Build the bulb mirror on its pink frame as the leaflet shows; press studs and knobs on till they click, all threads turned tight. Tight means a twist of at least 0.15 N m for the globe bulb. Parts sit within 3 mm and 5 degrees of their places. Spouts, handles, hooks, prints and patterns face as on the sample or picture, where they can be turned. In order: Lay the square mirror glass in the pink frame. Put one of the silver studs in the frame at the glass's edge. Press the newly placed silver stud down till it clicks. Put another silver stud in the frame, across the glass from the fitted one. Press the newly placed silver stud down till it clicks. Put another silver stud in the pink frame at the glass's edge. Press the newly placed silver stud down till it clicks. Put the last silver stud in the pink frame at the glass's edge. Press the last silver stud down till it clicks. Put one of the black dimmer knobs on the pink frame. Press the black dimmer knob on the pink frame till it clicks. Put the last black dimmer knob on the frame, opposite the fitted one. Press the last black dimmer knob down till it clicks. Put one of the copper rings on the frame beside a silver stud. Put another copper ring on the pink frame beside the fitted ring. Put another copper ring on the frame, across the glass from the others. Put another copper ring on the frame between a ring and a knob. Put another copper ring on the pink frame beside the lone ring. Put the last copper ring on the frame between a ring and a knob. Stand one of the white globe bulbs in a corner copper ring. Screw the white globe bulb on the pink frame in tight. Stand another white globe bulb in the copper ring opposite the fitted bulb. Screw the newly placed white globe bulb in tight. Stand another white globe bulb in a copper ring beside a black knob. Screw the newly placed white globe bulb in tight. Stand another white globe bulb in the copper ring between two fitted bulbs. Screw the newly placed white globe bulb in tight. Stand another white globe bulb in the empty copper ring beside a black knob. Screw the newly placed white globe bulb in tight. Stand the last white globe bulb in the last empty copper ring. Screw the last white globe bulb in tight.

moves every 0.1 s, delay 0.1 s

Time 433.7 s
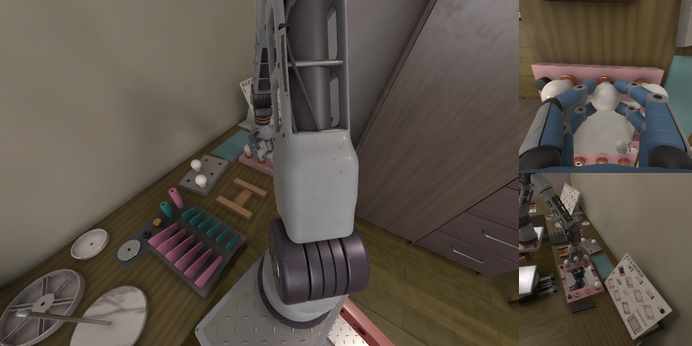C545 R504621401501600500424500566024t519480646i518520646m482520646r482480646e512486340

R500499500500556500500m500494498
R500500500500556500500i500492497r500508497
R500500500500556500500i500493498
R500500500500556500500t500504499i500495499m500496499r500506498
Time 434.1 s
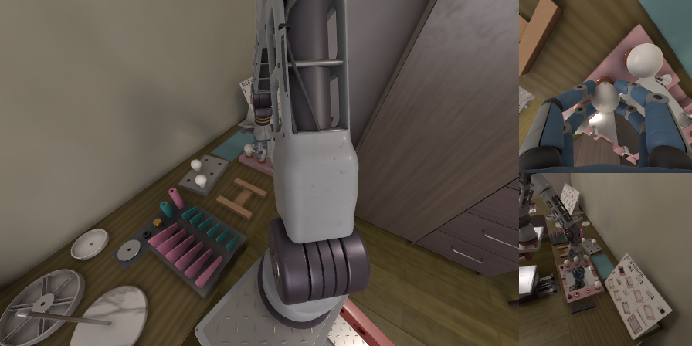C545 R504621401500600500499500600024t519480646i518520646m482520646r482480646e512486340

R500500500500556500500t500503499i500496499m500497499r500504499
R500500500500556500500t500502499i500497499m500498499
R500500500500556500500r500503499
R500500500500556500500m500498500
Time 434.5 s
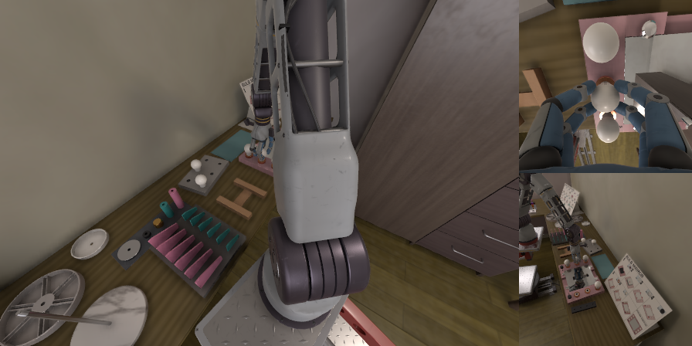C545 R504621401500600500574500568025t519479646i518521646m482521646r482480646e512486340

R500500500500556499500t499504498i500494498m500495499r500506498
R500500500500556499500t499507498i501491497m501492498r501509497
R500500500500556500500i501490497m501491497r501510497
R500500500500556500500t500508498i501489497m501490497r501511497
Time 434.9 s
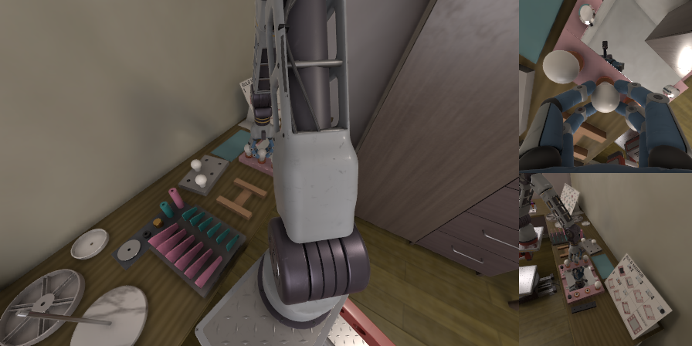C545 R504622401501600500600499490024t518480646i518520646m482520646r482480646e512486340

R500500500500557500500
R500499500500556500500t500506498i501491497m501492497r501510497
R500499500500556500500i501492498m501493498r501508498
R500500500500552500500t500504499i501494498m501495499r501506498
